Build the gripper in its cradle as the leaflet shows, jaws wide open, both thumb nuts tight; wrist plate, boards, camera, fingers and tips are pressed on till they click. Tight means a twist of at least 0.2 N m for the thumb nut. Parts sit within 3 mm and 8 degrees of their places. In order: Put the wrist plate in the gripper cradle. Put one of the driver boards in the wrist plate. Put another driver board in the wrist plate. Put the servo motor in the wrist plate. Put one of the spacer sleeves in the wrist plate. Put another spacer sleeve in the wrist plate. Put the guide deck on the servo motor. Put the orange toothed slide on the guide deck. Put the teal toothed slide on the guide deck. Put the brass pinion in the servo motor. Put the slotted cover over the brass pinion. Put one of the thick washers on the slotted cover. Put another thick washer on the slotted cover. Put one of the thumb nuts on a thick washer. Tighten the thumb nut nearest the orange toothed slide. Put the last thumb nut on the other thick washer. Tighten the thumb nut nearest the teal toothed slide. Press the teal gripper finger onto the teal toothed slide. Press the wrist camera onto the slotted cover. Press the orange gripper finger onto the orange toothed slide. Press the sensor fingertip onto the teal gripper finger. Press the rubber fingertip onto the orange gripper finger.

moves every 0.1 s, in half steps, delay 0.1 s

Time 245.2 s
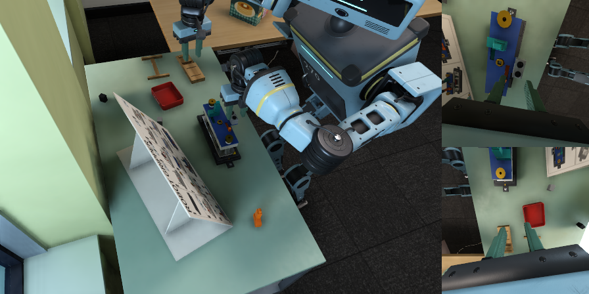C554 R496666458500600500416500445036e512628531 L535685409498600501595501532038e583641348

L526504400500510500500
L526508400500508500500
L524510400500508498500
L524512398498508498503e566508452
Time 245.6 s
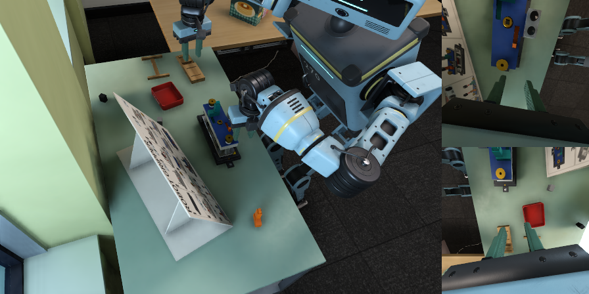C554 R496666458500600500416500445036e512628531 L540687387499600501597501525038e597644335

L524512398498508500500e568506456
L526514400500508500494e570506460
L526514402500508500500e564506468
L524516400498508500500e562510472
